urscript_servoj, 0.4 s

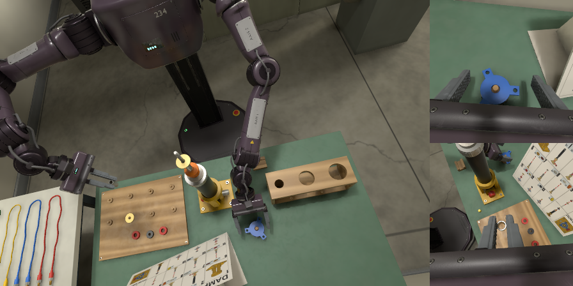R joints 111 75 -103 104 -66 26 -119, 513 -277 1093, 24 52 -82, 91 -42 0, 14. L joints 50 13 -82 47 -3 -29 -100, 722 80 768, 76 -7 -65, -10 -99 0, 96. Torso joints 766. Base. Camera 820 118 1745, -44 -8 -89, 25 94 -21
servoj([1.9419, 1.3113, -1.7947, 1.8091, -1.1456, 0.4548, -2.0696]) # right
rq_move(222) # right
servoj([0.8792, 0.2330, -1.4275, 0.8122, -0.0584, -0.5066, -1.7456]) # left
rq_move(32) # left
set_torso([0.766])
set_base([0.000, 0.000, 0.0000])

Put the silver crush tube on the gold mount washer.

servoj([2.0141, 1.1694, -1.6709, 1.8585, -1.2142, 0.4940, -1.8608]) # right
rq_move(255) # right
servoj([0.8791, 0.2331, -1.4277, 0.8130, -0.0584, -0.5077, -1.7456]) # left
